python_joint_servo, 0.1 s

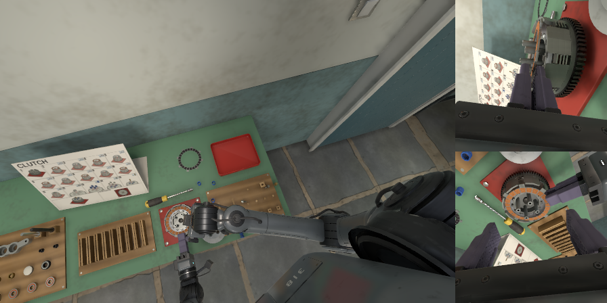R joints -9 7 -43 107 -7 -76 7, 307 45 981, 21 26 -94, -70 71 5, 94. L joints -24 4 -10 63 -15 40 78, 307 123 851, 91 -38 -17, -16 7 -98, 8. Torso joints 667. Base. Head -39 69. Camera 203 -36 1774, 28 -23 -93, -64 -77 0
right.servo_j([-0.161, 0.123, -0.752, 1.875, -0.129, -1.334, 0.114])
right.gripper.move(0.094)
left.servo_j([-0.426, 0.066, -0.179, 1.099, -0.257, 0.703, 1.353])
left.gripper.move(0.008)
torso.move(0.667)
base.move(0.000, 0.000, 0.000)
head.move(-0.689, 1.200)

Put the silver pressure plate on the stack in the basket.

right.servo_j([-0.161, 0.123, -0.753, 1.875, -0.128, -1.334, 0.115])
left.servo_j([-0.506, 0.080, -0.164, 1.204, -0.263, 0.679, 1.358])
left.gripper.move(0.009)
